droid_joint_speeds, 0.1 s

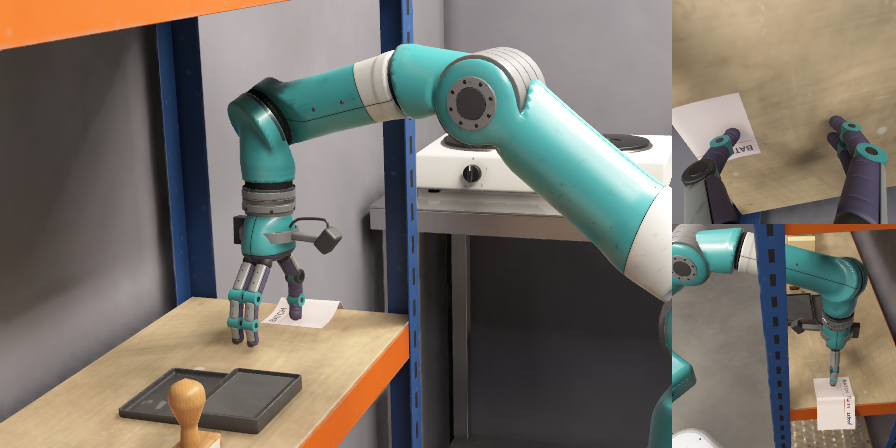R joints 56 44 61 -23 89 -120, 343 -401 964, 5 3 -100, 81 59 6, 90, tips 0 -53 122, 10 52 123, -10 52 123. Torso joints 523. Camera 758 716 1380, -40 -88 -25, -91 42 -4

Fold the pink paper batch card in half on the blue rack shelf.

[-0.06, -0.05, 0.09, 0.02, -0.05, 0.08, 0.30, 0.000, 0.000, 0.000, 0.000, 0.000, 0.000, 0.000, 0.000, 0.000, 0.000]
